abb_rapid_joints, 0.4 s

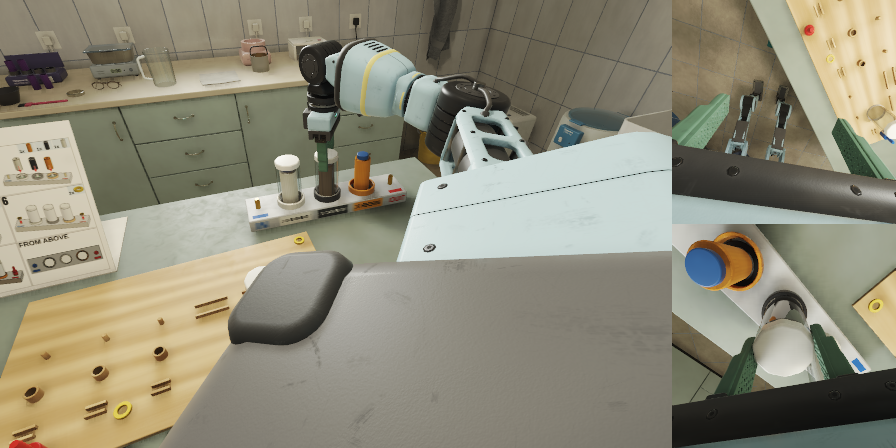R joints 85 85 -55 66 85 -96 151, 379 -718 135, -1 0 -100, -15 99 0, 55. L joints 124 3 -68 85 -80 113 -95, 430 -34 318, 0 0 -100, 0 -100 0, 110. Torso joints 440. Base. Head -70 40. Camera 123 -80 513, 26 -72 -64, -94 -34 0
T_ROB_R: MoveAbsJ [85.0,85.4,-55.5,65.8,84.7,-96.1,150.6], vmax, fine, tool0;
T_ROB_R: g_MoveTo 54.6;
T_ROB_L: MoveAbsJ [123.7,3.3,-68.0,84.5,-80.4,113.2,-94.6], vmax, fine, tool0;
T_ROB_L: g_MoveTo 110.0;
Set_torso [440.4];
Set_base [0.0,0.0,0.0];
Set_head [-70.0,39.8];

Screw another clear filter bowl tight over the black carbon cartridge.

T_ROB_R: MoveAbsJ [84.8,85.5,-55.4,66.0,84.7,-96.0,148.9], vmax, fine, tool0;
T_ROB_R: g_MoveTo 45.9;
Set_base [-0.1,0.1,0.0];
Set_head [-69.9,39.9];
